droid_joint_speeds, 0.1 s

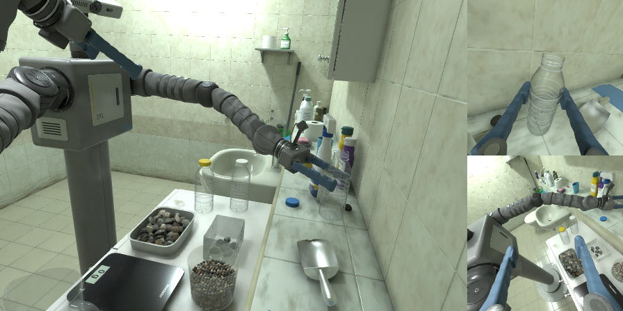R joints 48 63 14 118 -86 122 -39, 321 -280 406, 14 85 -51, 92 -30 -24, 124. L joints 89 -3 -118 43 -6 -15 -52, 862 -130 131, 83 -51 -22, -52 -85 0, 61. Camera 724 -891 430, -18 93 -32, 98 21 6

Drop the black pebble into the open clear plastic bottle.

[0.14, -0.22, -0.59, -0.03, -0.53, -0.40, 0.11, 0.00, 0.15, 0.60, 0.06, 1.13, -0.01, -0.51, 0.06, 0.54]
